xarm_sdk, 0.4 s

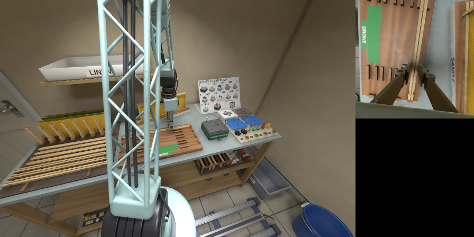R -169 -515 70, 0 0 -100, -2 -100 0, 25. Base. Head -106 37. Camera -44 127 629, -22 -77 -60, -96 27 0
arm.set_servo_cartesian([-168.6, -514.5, 70.5, -180.0, -0.1, -0.9])
arm.set_gripper_position(123)
base.move(0.0, 0.0, 0.0)
head.move(-105.7, 37.1)

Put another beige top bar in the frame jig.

arm.set_servo_cartesian([-111.1, -471.7, 86.4, -179.9, -0.1, -1.0])
